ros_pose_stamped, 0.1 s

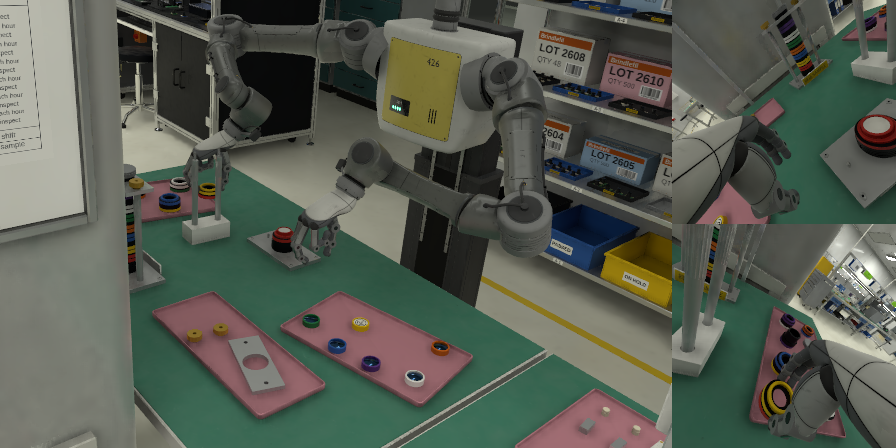R 514 -330 62, 0 0 -100, 86 -51 0, 46, tips 13 19 134, 25 81 136, 6 81 135, -11 45 62. L 549 101 68, 0 0 -100, -98 18 0, 44, tips 14 -20 134, 26 -81 136, 7 -80 135, -11 -43 71. Base. Camera 1483 1000 755, -67 -61 -43, -70 71 9
right_pose: {position: {x: 0.5136, y: -0.3299, z: 0.0624}, orientation: {x: 0.869, y: 0.495, z: 0.000, w: 0.002}}
right_gripper: {position: 0.0459}
right_thumb: {thumb_x: 0.0134, thumb_y: 0.0188, thumb_z: 0.1342}
right_index: {index_x: 0.0254, index_y: 0.0812, index_z: 0.1356}
right_middle: {middle_x: 0.0063, middle_y: 0.0807, middle_z: 0.1353}
right_ring: {ring_x: -0.0106, ring_y: 0.0448, ring_z: 0.0621}
left_pose: {position: {x: 0.5487, y: 0.1006, z: 0.0678}, orientation: {x: 0.642, y: -0.767, z: 0.000, w: 0.002}}
left_gripper: {position: 0.0437}
left_thumb: {thumb_x: 0.0137, thumb_y: -0.0205, thumb_z: 0.1336}
left_index: {index_x: 0.0259, index_y: -0.0806, index_z: 0.1357}
left_middle: {middle_x: 0.0071, middle_y: -0.0802, middle_z: 0.1352}
left_ring: {ring_x: -0.0107, ring_y: -0.0433, ring_z: 0.0712}
base: {forward: 0.0000, left: 0.0000, turn_left: 0.000}

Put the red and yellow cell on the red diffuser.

right_pose: {position: {x: 0.5012, y: -0.2775, z: 0.0794}, orientation: {x: 0.844, y: 0.536, z: 0.000, w: 0.001}}
right_gripper: {position: 0.0314}
right_thumb: {thumb_x: 0.0144, thumb_y: 0.0335, thumb_z: 0.1319}
right_index: {index_x: 0.0245, index_y: 0.0733, index_z: 0.1344}
right_middle: {middle_x: 0.0063, middle_y: 0.0742, middle_z: 0.1335}
right_ring: {ring_x: -0.0106, ring_y: 0.0453, ring_z: 0.0611}
left_pose: {position: {x: 0.5632, y: 0.1537, z: 0.0605}, orientation: {x: 0.642, y: -0.766, z: 0.000, w: 0.001}}
left_gripper: {position: 0.0440}
left_thumb: {thumb_x: 0.0136, thumb_y: -0.0204, thumb_z: 0.1336}
left_index: {index_x: 0.0259, index_y: -0.0811, index_z: 0.1357}
left_middle: {middle_x: 0.0071, middle_y: -0.0800, middle_z: 0.1351}
left_ring: {ring_x: -0.0107, ring_y: -0.0437, ring_z: 0.0705}
base: {forward: 0.0001, left: 0.0001, turn_left: 0.000}
